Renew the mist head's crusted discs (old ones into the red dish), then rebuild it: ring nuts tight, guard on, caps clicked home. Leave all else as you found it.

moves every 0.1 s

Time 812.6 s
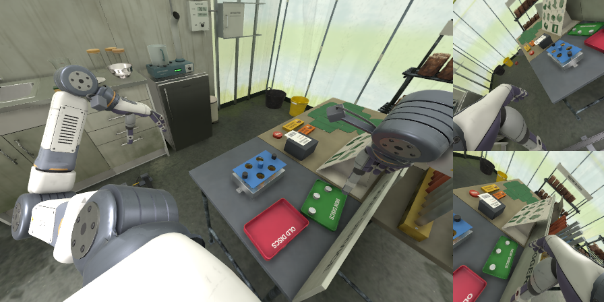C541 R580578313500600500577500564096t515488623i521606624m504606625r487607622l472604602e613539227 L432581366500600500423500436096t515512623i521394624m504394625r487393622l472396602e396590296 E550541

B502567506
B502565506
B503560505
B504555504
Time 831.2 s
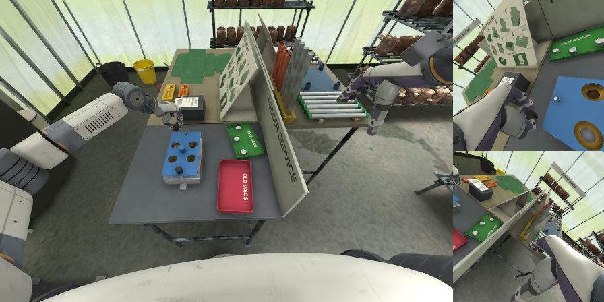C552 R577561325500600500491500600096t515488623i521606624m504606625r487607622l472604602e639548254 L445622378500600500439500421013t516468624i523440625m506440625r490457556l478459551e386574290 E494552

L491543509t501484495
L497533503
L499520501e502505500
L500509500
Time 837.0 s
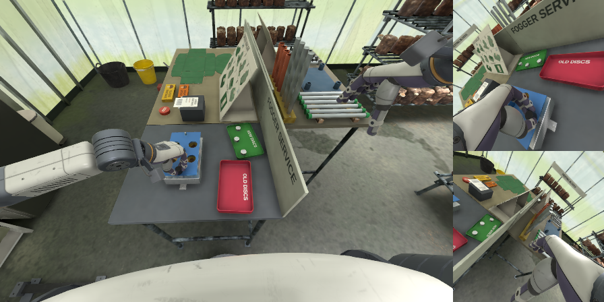C552 R577561325500600500491500600096t515488623i521606624m504606625r487607622l472604602e638548254 L460615321500600500439500421012t516467624i523442626m505439625r490459557l479460552e369571268 E494552

L499492500r499499499l500499499
L500495500
L500496501i495515493m501517491r499498499l500499499
L500497500
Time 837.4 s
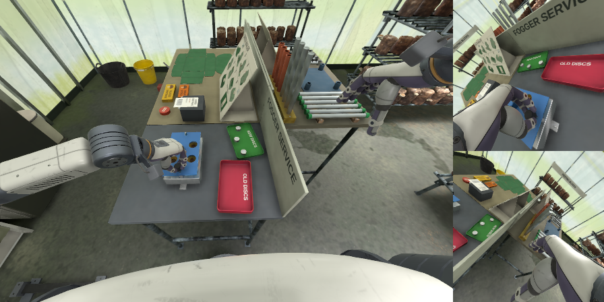C552 R577561325500600500491500600096t515488623i521606624m504606625r487607622l472604602e639548254 L460613321500600500439500421010t515466624i525445625m506438625r490458556l478459551e369570268 E494552

hold
hold
hold
L502493501500503500500t507471487i497513495m497518492
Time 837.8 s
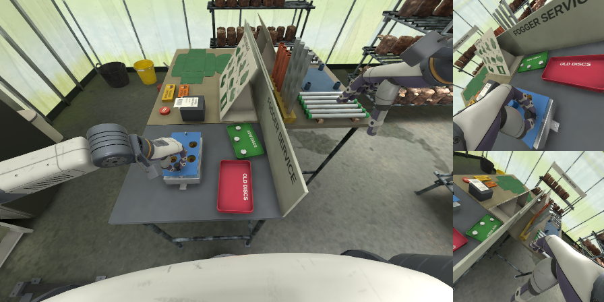C552 R577561325500600500491500600096t515488623i521606624m504606625r487607622l472604602e639548254 L460612321500600500439500421010t512466623i524445624m508436625r490457556l478459551e369570268 E494552

L505485501500508500500t507476490i497510496m497516493
L512478502500518500500t508479492i498508497m498514494
L519478502500529500500t506482493i498508497m499513494
L527484504500539500500t505483494i498508497m499512495
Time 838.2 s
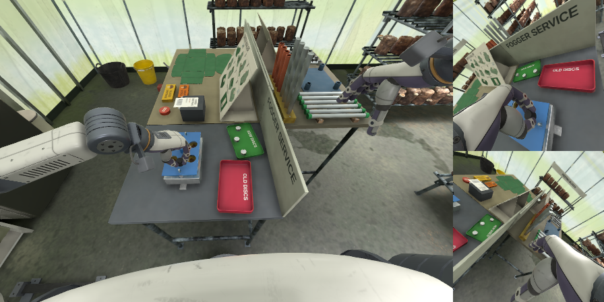C552 R577561325500600500491500600096t515488623i521606624m504606625r487607622l472604602e639548254 L464605322500600500422500437011t515466623i525444625m506437625r490457556l478459551e370567273 E494552

L531492505500545500500t503485495i497508497
L531504505500548500500t503486495
L529513504500548500500i498507497
L524523502500548500500t502486496m501510496
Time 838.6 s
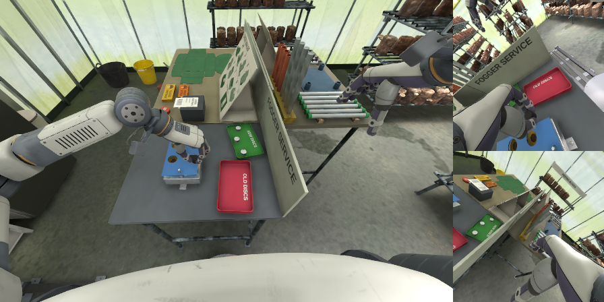C552 R577561325500600500491500600096t515488623i521606624m504606625r487607622l472604602e639548254 L476605323500600500400500497012t516467624i524444625m505438625r490457556l478459551e382570287 E494552

L519528502500548500500t501486496
L514531502500549500500i498507498e539514528
L511532501500549500500i498506498m500509496e540511526
L508533501500548500500e541510523
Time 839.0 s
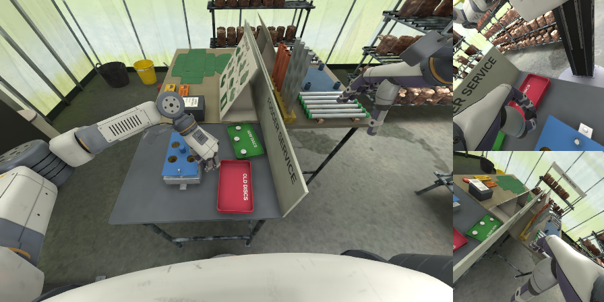C552 R577561325500600500491500600096t515488623i521606624m504606625r487607622l472604602e639548254 L483617324500600500420500560012t516468624i524444625m506438625r490457556l478459551e398576298 E494552

L506533501500546500500e540510519
L503532501500538499500e534509514
L502530500501528500500
L500524500501517500500
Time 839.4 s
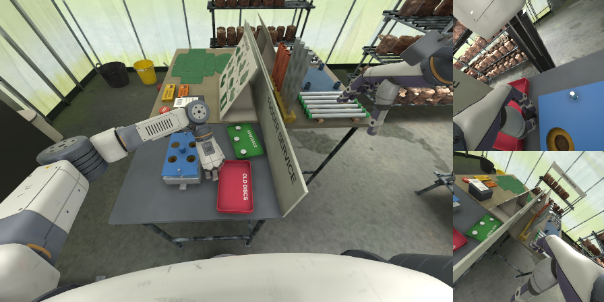C552 R577561325500600500491500600096t515488623i521606624m504606625r487607622l472604602e638548254 L484629324500600499459501591012t516468624i524444625m506438625r490457556l478459551e412580304 E494552

L500517500501509500500
L500509500
hold
hold
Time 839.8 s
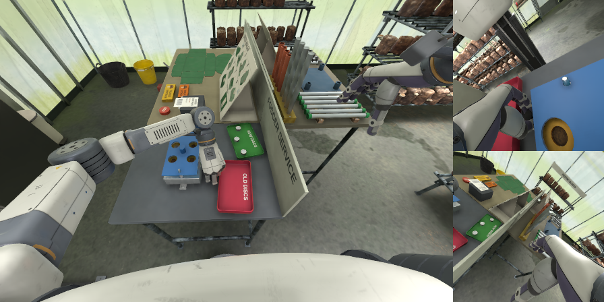C552 R577561325500600500491500600096t515488623i521606624m504606625r487607622l472604602e639548254 L484635324500600500470500596012t516468624i524444625m506439624r490457556l478459551e414581305 E494552

Lt500489497i499504499m500506498
L500502501t500496499i500501499m500502499
Lt500501500i500499500m500499500
L500500500t500503500i500497500m500497500
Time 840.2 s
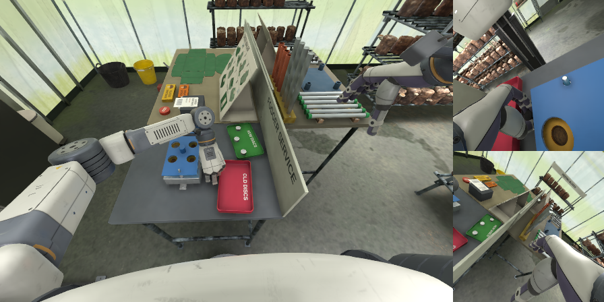C552 R577561325500600500491500600096t515488623i521606624m504606625r487607622l472604602e639548254 L484635324500600500470500596014t516469624i524444625m506438624r490457556l478459551e414581305 E494552

L500499500t500505500i500495500m500495500
L500496500t500510500i501484500m500489500r500500503l500501504
L500490500t500507500i500486500m500492501r500501504l500501503
L500484500500498500500t499503500i499491500m500497501r500502507l501502506
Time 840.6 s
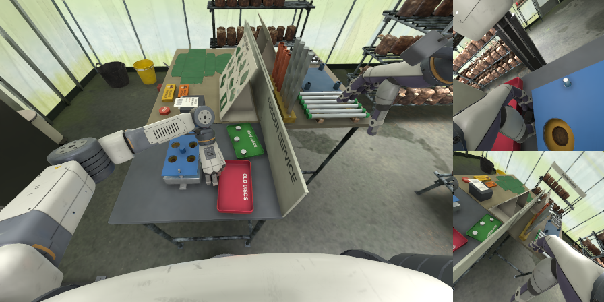C552 R577561325500600500491500600096t515488623i521606624m504606625r487607622l472604602e639548254 L484634324500600500470500595030t516477624i525433625m506430625r490458558l478459553e414581305 E494552

L499476501500491500500i499498500r500501504l500500503
L498470502500483500500m500501500r500499503l500500503
L497466502500471500500r500500502l500500502e474487493
L495466503500462500500r500500502e467487488
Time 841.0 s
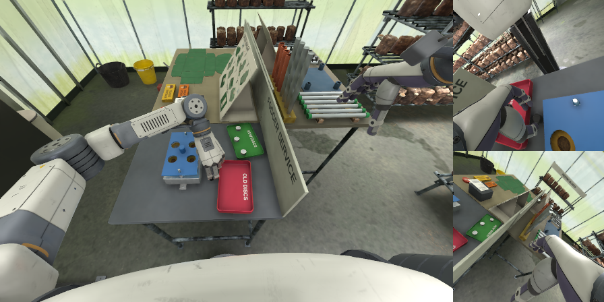C552 R577561325500600500491500600096t515488623i521606624m504606625r487607622l472604602e638548254 L484624324500600500455500589034t515478624i524428625m506429625r490458563l478460557e408577304 E494552

L493466505500456499500e462487483
L490467507500454499500r500501501l501500501
L486469510499453500500r500501501
L483473513499453500500
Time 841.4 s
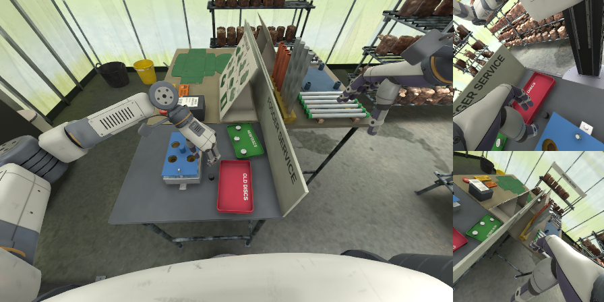C552 R577561325500600500491500600096t515488623i521606624m504606625r487607622l472604602e639548254 L481610327500600501411499546034t515478624i524428625m506429625r490459565l478460559e392571296 E494552

L479479516500454500500r500500501
L475486519500454499500e469484474
L473494520500453499500e474488475
L472502520500453500500e478491477
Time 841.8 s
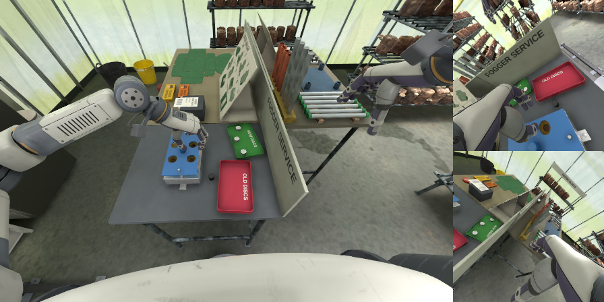C552 R577561325500600500491500600096t515488623i521606624m504606625r487607622l472604602e639548254 L470602335500600500403500474034t515478624i524428625m506429625r490459566l479460559e380566286 E494552

L473509520500455500500
L476514519500459500500
L483517514500469500500
L489516508500479500500
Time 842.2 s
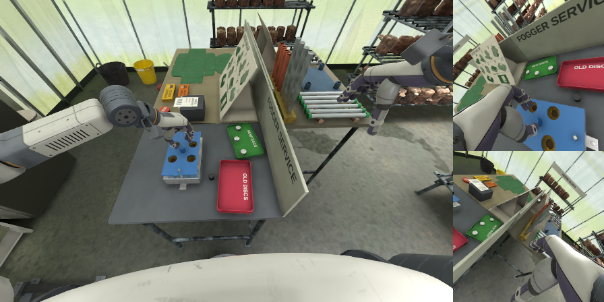C552 R577561325500600500491500600096t515488623i521606624m504606625r487607622l472604602e639548254 L461606342500600500432500427034t515478624i524428625m506429625r490459566l479460559e375566280 E494552

L495510503500490500500
L498504501
hold
L500500500500500500500
hold
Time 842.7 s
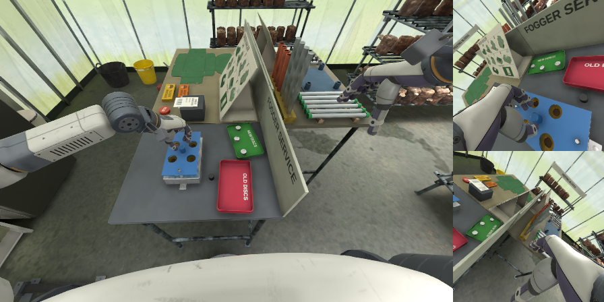C552 R577561325500600500491500600096t515488623i521606624m504606625r487607622l472604602e638548254 L459609343500600500439500421034t515478624i524428625m506429625r490459566l479460559e375567279 E494552

L500503500t500495500i500504500m500505500
L500509499
L500513499t500495500i500504500m500505500
L500514500t500496500i500504500m500505500
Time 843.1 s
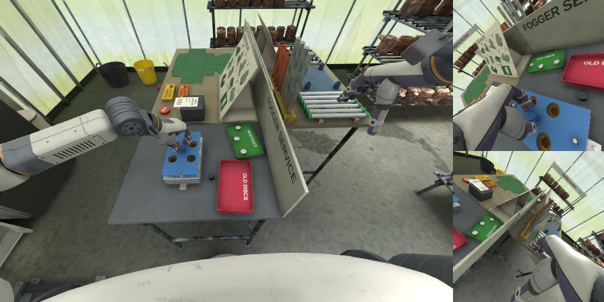C552 R577561325500600500491500600096t515488623i521606624m504606625r487607622l472604602e639548254 L459613343500600500439500421024t515472624i524433625m506434625r490459566l479460559e375568279 E494552

L500510500t500496500i500504500m500505500
L500506500t500496500i500504500m500505500
Lt500496500i500504500m500505500
Lt500501500i500504500m500500499
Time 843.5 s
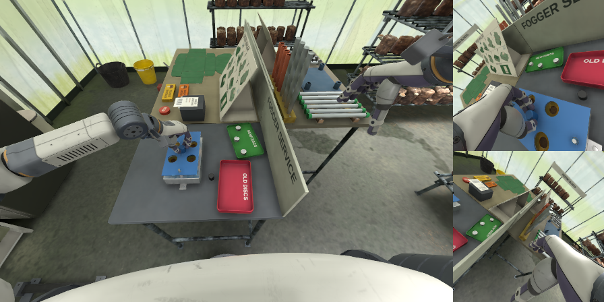C552 R577561325500600500491500600096t515488623i521606624m504606625r487607622l472604602e639548254 L459615343500600500439500421018t515470625i524437625m506438626r490459566l479460559e375569279 E494552

Li500504500m500500499
L500501500i500504500
hold
Lt501490498i499503499m500503499r500500499
L500499500t501484496i499504498m500506498r500500497l500500497
L500495500t501488497m500504499l501500497
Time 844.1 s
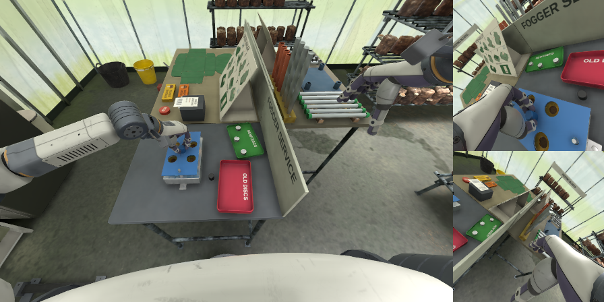C552 R577561325500600500491500600096t515488623i521606624m504606625r487607622l472604602e639548254 L459615343500600500439500421015t515469624i524440625m506438625r490459565l479460558e375569279 E494552

L500491500t501488497i499505498m500505498r500500497
L500488500t501486496i499507498m499507497r500500497l501499498
L497486500t501485495i499508497m499508496l500500498
L490484500t502483494i498509497m499509496r500500497l500500498
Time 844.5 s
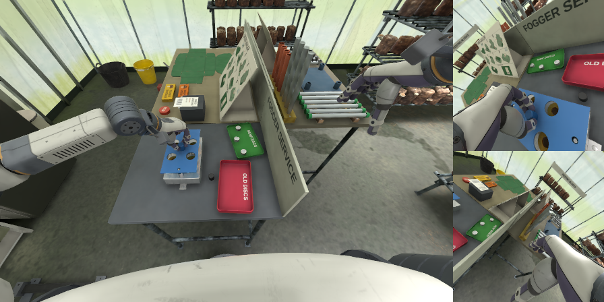C552 R577561325500600500491500600096t515488623i521606624m504606625r487607622l472604602e639548254 L459611343500600500439500421014t515468624i524440625m506438625r490460562l479460555e374568279 E494552

L476486500t502481493m500509496r500499497l500500498
L458492499t502479492i498510496m500510496l500499498
L446501498r500499497l500499498
L443512498t502480493l500499498e480492462
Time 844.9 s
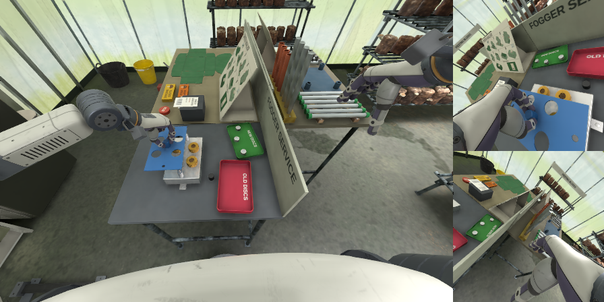C552 R577561325500600500491500600096t515488623i521606624m504606625r487607622l472604602e638548254 L444607343500600500439500421013t515468624i524440625m506438625r490459558l478459553e368565269 E494552

L447523499i498511496r500499498
L453534499
L464542499
L476545499
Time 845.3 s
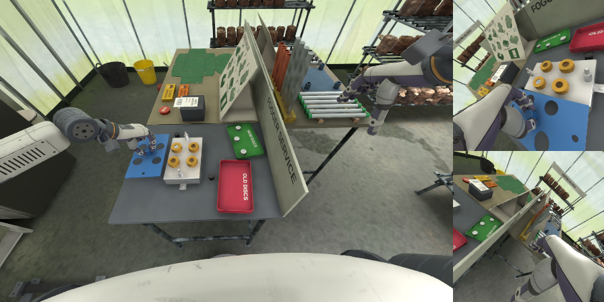C552 R577561325500600500491500600096t515488623i521606624m504606625r487607622l472604602e639548254 L425620343500600500439500421013t515468624i523441625m506438625r490458556l478459551e363565257 E494552

L488539499
L495527500
L499514501
L501505500
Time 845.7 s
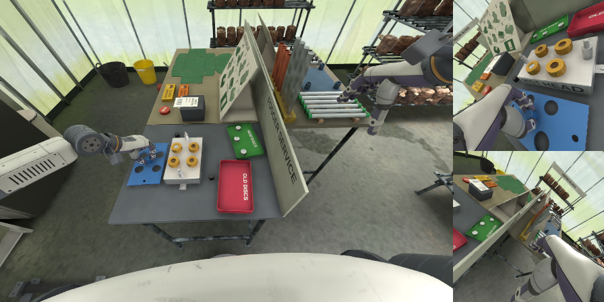C552 R577561325500600500491500600096t515488623i521606624m504606625r487607622l472604602e639548254 L422632343500600500439500421013t515468624i523441625m506438625r490458556l478459551e363568256 E494552

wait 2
L500500500
Lt501485495i499508497m500508497r500499500
L500501500t500495499i500503499m500503499
Lt500501500i500499500m500499500r500501500
Lt500503500i500497500m500497500r500501500
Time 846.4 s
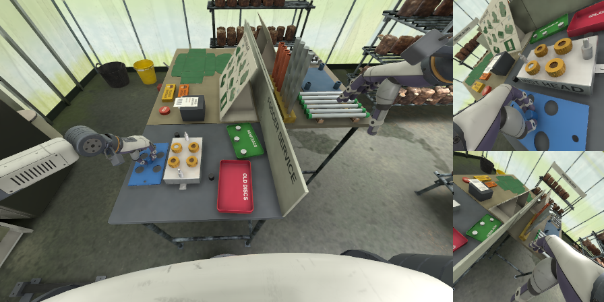C552 R577561325500600500491500600096t515488623i521606624m504606625r487607622l472604602e638548254 L422632343500600500439500421015t515469624i524440625m506438625r490457556l478459551e363568256 E494552

L500500500t500504500i500495500m500495500
L500499500t500517500i501481500m500482500r500500503l500501501
L500496500t500515500i500483500m500484500r500501504l501502505
L500491500m500490500r500501507l500501504
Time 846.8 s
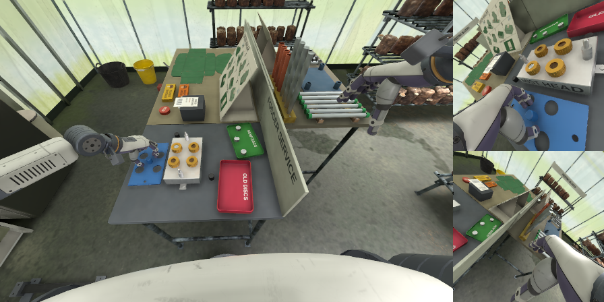C552 R577561325500600500491500600096t515488623i521606624m504606625r487607622l472604602e639548254 L422631342500600500439500421047t515484624i524422625m506421625r490459560l478460554e363568256 E494552

L502485500500499500500l500501503
L512480497500492500500t500501500r500501504l500500502
L524478493500485500500r500500502
L532480491500476501500r500500502l501500502e505506510
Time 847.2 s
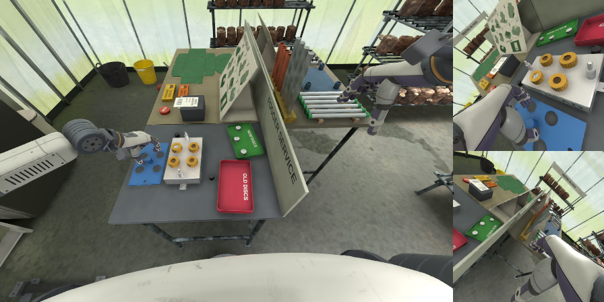C552 R577561325500600500491500600096t515488623i521606624m504606625r487607622l472604602e639548254 L428624341500600500450500413050t515486624i524421625m506421625r490460565l478460557e363567257 E494552

L535484491499469501500e511521517
L538488491500463500500l500500502e518529527
L541491491500460499500l500500502
L540495491501464499500
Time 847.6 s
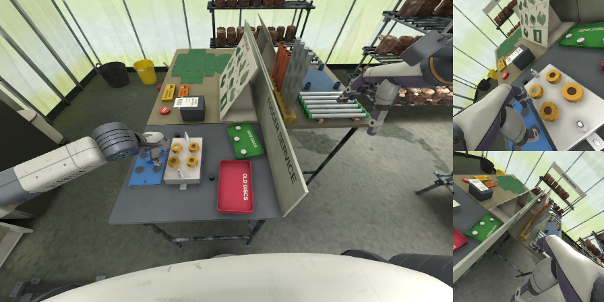C552 R577561325500600500491500600096t515488623i521606624m504606625r487607622l472604602e639548254 L441619337500600500492500400050t515486624i524421625m506421625r490460566l478461559e370576267 E494552

L534503492500474500500
L522510494500485501500
L510514497
L502512499
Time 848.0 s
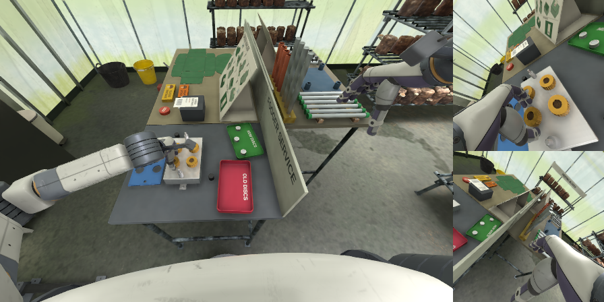C552 R577561325500600500491500600096t515488623i521606624m504606625r487607622l472604602e638548254 L451623335500600500518501402050t515486624i524421625m506421625r490460566l479461560e379584277 E494552

hold
hold
hold
L500500500499499500500t500495500i500505500m500504500
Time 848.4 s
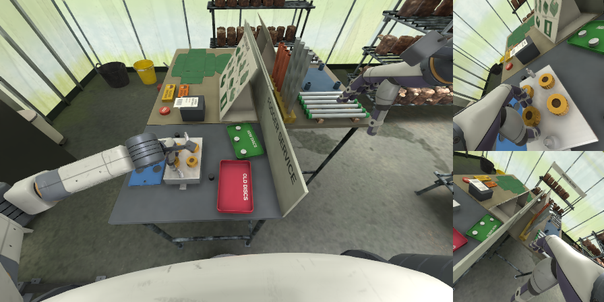C552 R577561325500600500491500600096t515488623i521606624m504606625r487607622l472604602e638548254 L451624335500600500518500402050t515486624i524421625m506421625r490460566l479461560e379585276 E494552

L500500500500498500500
L500500500500497500500t500495500m500504500
Lt500496500i500504500m500504500
L500500500500498500500t500496500i500504500m500504500
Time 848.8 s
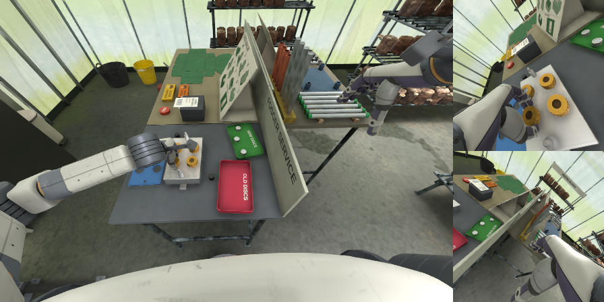C552 R577561325500600500491500600096t515488623i521606624m504606625r487607622l472604602e639548254 L451624335500600500521500402040t515481624i524426625m506426625r490460566l479461560e380586277 E494552

L500500500500498500500t500496500i500504500m500504500
L500500500500497500500t500501500i500504500m500499500
L500500500500497500500t501488498i499504500m500505499r500500499l500500499
L500501500500497500500t502475493i498510498m500512496r500500497l500500497
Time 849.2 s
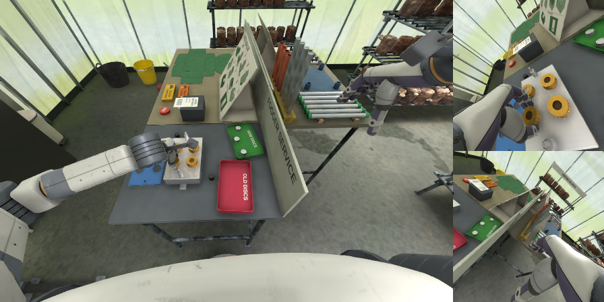C552 R577561325500600500491500600096t515488623i521606624m504606625r487607622l472604602e639548254 L451624335500600500525500403036t515479624i524429625m506427625r490460565l479461559e381586278 E494552

L500500500500497500500t503473492i498511497m500513496l501500497
L499500500500491500500t502477493m500511496r500500497
L499500501500483500500t502476493i499512497m499513496r500500497l501499498
L499500501500475500500t503472492i499514497m499515496l500500498e519509516
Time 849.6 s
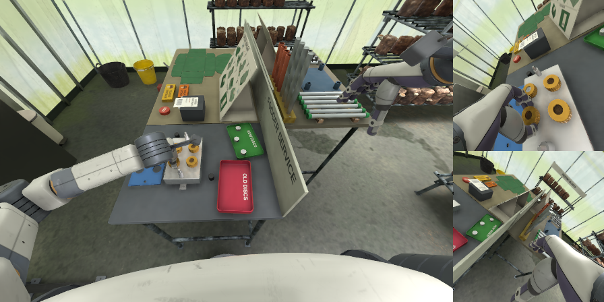C552 R577561325500600500491500600096t515488623i521606624m504606625r487607622l472604602e638548254 L451624335500600500540500408033t511477624i524430625m507427625r491460561l479460556e384588280 E494552

L499500500500469500500t506469490i498514496m499517494r500500497l500500498
L499500499500468500500t510466488i497515496m499519493r500500497l500500498e521496524
L499500499499470500500l500499498e513467532
L499500499499472500500t512466488r499499498l500499498e508447536
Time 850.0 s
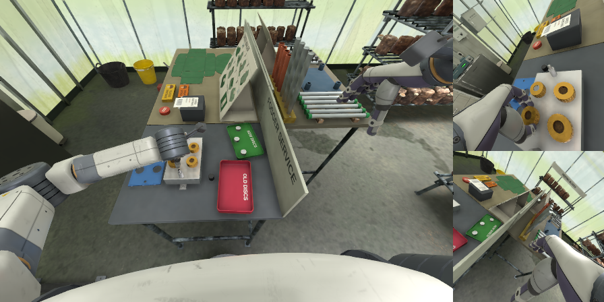C552 R577561325500600500491500600096t515488623i521606624m504606625r487607622l472604602e639548254 L452624335500600500573500432033t511477624i524431625m507427625r491460558l479460553e391585289 E494552

L499500498499472500500t511466488r499499498l500499498e511448532
L499500499499479500500e511465521
L500500499499489500500t504475492i498514496m499514495r500499498
Lt503477493i498513497m500513496l500499499
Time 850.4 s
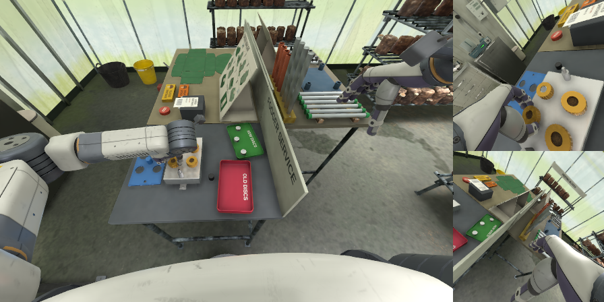C552 R577561325500600500491500600096t515488623i521606624m504606625r487607622l472604602e638548254 L451624335500600500588500452033t517477624i524429625m506428625r490459556l478459551e395570298 E494552

Lt502475492i498514496r500498499
Lt502471491i498516496m500515495
Lt501478494i498512497m500512496
L501501500t500494499i499503499m500504499r500501500e500496501
Lt500501500i500499500m500499500e500493502
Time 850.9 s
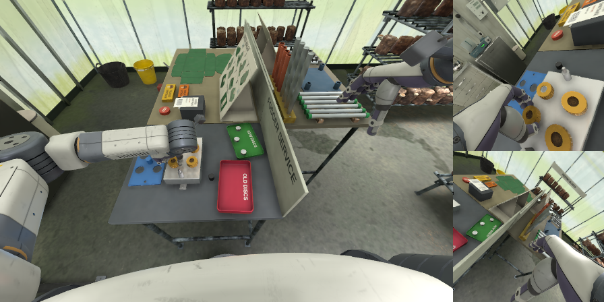C552 R577561325500600500491500600096t515488623i521606624m504606625r487607622l472604602e639548254 L451624335500600500588500452035t517478624i524428625m506427625r490458556l478458551e395570298 E494552

Lt500503500i500497500m500497500
Lt500506500i500495500m500495500r500500501l500501501
Lt499507500i500494500m500494500r500501504l501502503
Lt498505500i500496500r500501503l501503504
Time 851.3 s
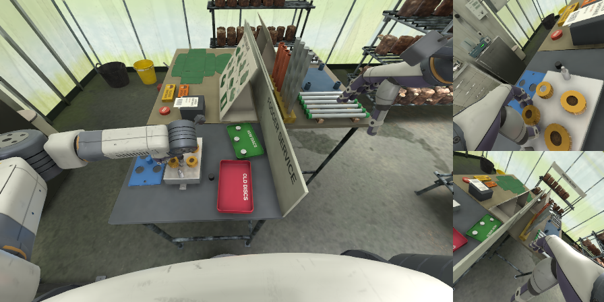C552 R577561325500600500491500600096t515488623i521606624m504606625r487607622l472604602e639548254 L451624335500600500588500452045t517483624i524423625m506422625r490459557l478459552e395568299 E494552

Lt498501500i500499500m501500500r500501506l501501505
L499500503m500502500l500501503
L497500515i499501500e501486504
L493500525r500500502l500500502e503475507
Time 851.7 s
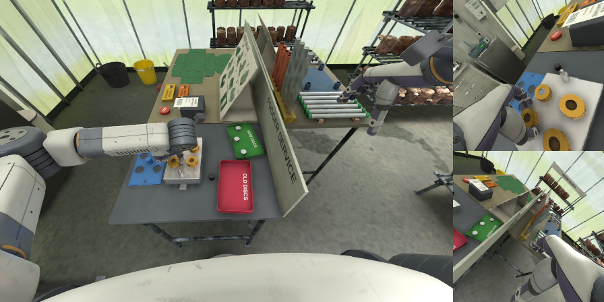C552 R577561325500600500491500600096t515488623i521606624m504606625r487607622l472604602e639548254 L451624337500600500588499452047t515484624i524422625m506422625r490460563l478461556e395567300 E494552

L484499523r500500502e496472502
L477500513r500500502e489479495
L474499500r500500502l500500502e481485488
L476500489t496495500
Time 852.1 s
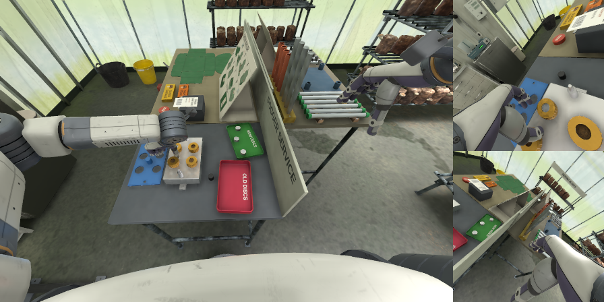C552 R577561325500600500491500600096t515488623i521606624m504606625r487607622l472604602e638548254 L443624343501600500588500452049t525487625i523422625m506423625r490460565l478461559e392558298 E494552

L484501479t491494499
L495501473l501500500
L510501473
L522502480t486514502e512499510
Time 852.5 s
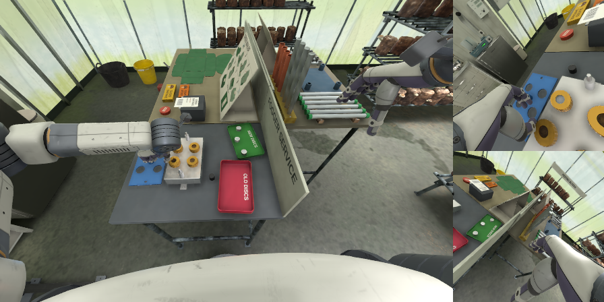C552 R577561325500600500491500600096t515488623i521606624m504606625r487607622l472604602e639548254 L442623335500600500588500453030t512468621i523422625m506423625r490460566l479461559e388558295 E494552

L528502495t492520503e520492517
L526501510t498521503e523492518
L515500520t505514501e518495513
L502500523t508506501
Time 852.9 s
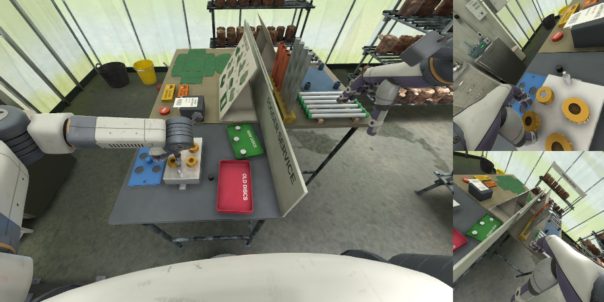C552 R577561325500600500491500600096t515488623i521606624m504606625r487607622l472604602e638548254 L449624339500600500588500452055t508492624i523422625m506423625r490460566l479461559e395555301 E494552

L489500519t507501500
L481500513t506496500
L477500502t505491500
L478500491t500486500
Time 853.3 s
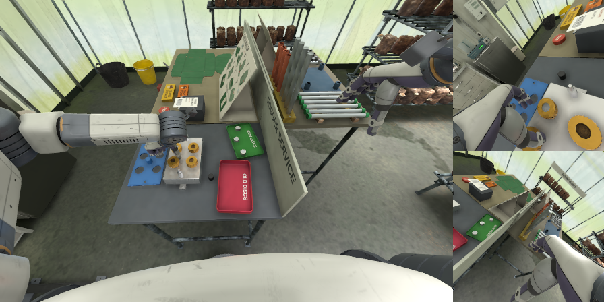C552 R577561325500600500491500600096t515488623i521606624m504606625r487607622l472604602e638548254 L443623343501600500588499452059t525496624i523422625m506423625r490460566l479461559e392554299 E494552

L484500479t494484500
L493501473t491485500
L506502472t483491501
L517502477t481504502e509501507
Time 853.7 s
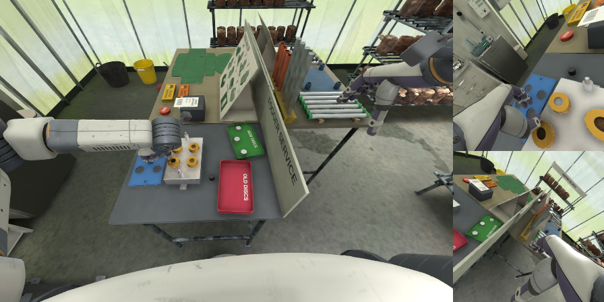C552 R577561325500600500491500600096t515488623i521606624m504606625r487607622l472604602e639548254 L442623336500600501589500454024t525462620i523422625m506423625r490460566l479461559e389555296 E494552

L526502490t482517503
L528502505t483527504
L522502517t491534505
L512502523t501540506
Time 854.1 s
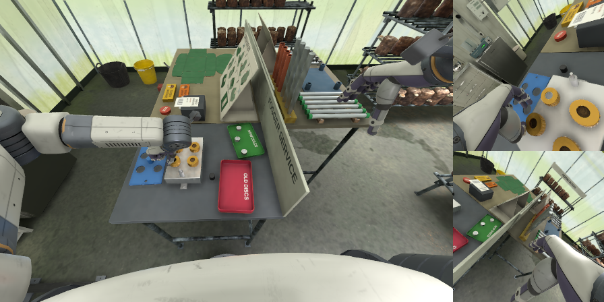C552 R577561325500600500491500600096t515488623i521606624m504606625r487607622l472604602e639548255 L448622338500600499588500452038t489475618i523422625m506423625r490460566l479461559e394554301 E494552

L499502522t513536506
L486503517t523517504
L477504505t522502503
L475502492t518491502
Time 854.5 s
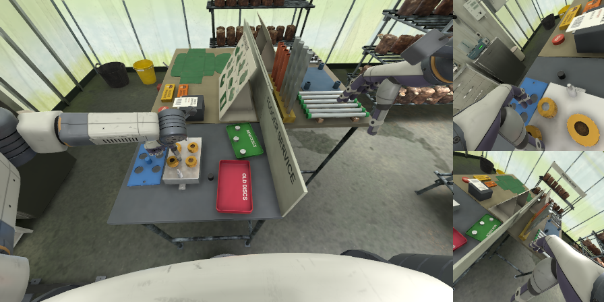C552 R577561325500600500491500600096t515488623i521606624m504606625r487607622l472604602e638548254 L443622342501600499588499452071t520508623i523422625m506423625r490460566l479461559e392554299 E494552

L481501480t508484502e484497487
L490502473t500480501e488499490
L503503469t490477501e498500498
L514502471t482475502e507507505
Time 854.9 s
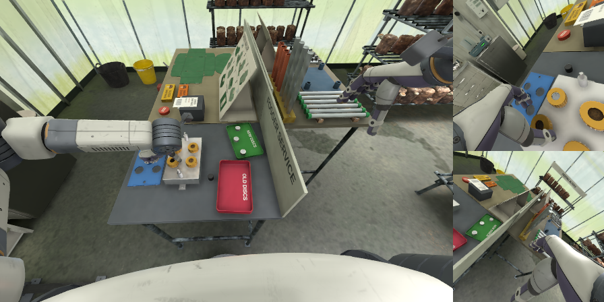C552 R577561325500600500491500600096t515488623i521606624m504606625r487607622l472604602e638548254 L442622335501600500588499453065t541502622i523422625m506423625r490460566l479461559e388554296 E494552

L522500489t479473501e518510513
L525500509500506501500t487476499
L518500513500525500500t488485498
L507500507500544500500t492490498
